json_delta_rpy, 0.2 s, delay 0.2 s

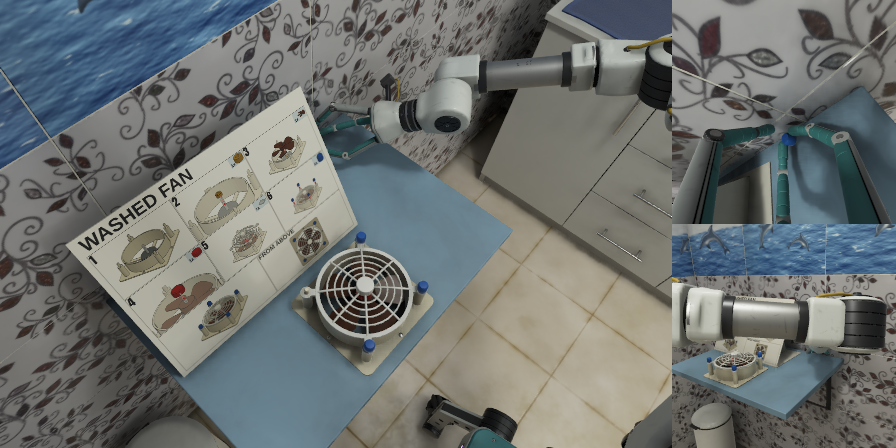R 762 -296 36, 81 30 -50, -47 -17 -87, 21, tips 0 -22 199, 13 6 200, -13 6 200. Base. Camera 347 270 829, 28 -44 -85, -83 -56 2

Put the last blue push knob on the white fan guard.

{"arm": {"position": {"x": -38.6, "y": 20.1, "z": 13.2}, "rotation": {"roll": 0.0, "pitch": 0.0, "yaw": 1.0}, "grip": 0.04}}
